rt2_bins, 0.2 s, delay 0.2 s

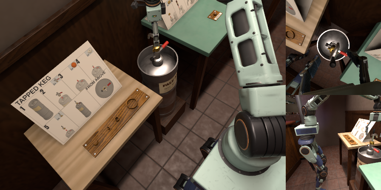R 604 -272 200, 1 1 -100, 70 -71 0, 102. Base. Camera 103 259 894, 41 -30 -86, -74 -66 -12

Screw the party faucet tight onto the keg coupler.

0 128 128 128 127 127 207 61 128 128 128
